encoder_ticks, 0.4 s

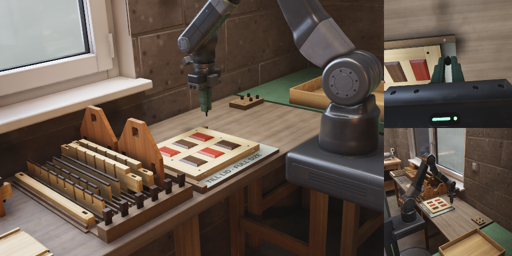R joints -8 44 90 0 46 9, 555 4 899, 0 -1 -100, -1 -100 1, 11. Torso joints 484. Base. Camera -434 1043 1359, 67 -66 -35, -71 -70 -6
1955,2550,3069,2043,2572,2148,11,484,0,0,2048

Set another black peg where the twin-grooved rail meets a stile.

1825,2524,3124,2047,2544,2275,0,484,0,0,2048
